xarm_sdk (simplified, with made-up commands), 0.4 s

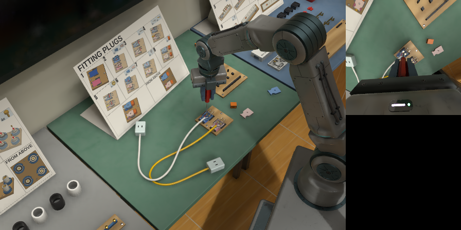R 501 -140 872, 0 0 -100, -82 -58 0, 20. Base. Camera 147 788 1932, 30 -57 -76, -90 -44 -2
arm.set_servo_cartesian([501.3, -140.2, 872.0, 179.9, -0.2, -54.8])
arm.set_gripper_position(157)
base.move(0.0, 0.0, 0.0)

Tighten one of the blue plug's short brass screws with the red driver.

arm.set_servo_cartesian([501.3, -140.3, 869.8, 179.9, -0.3, -112.1])
arm.set_gripper_position(114)
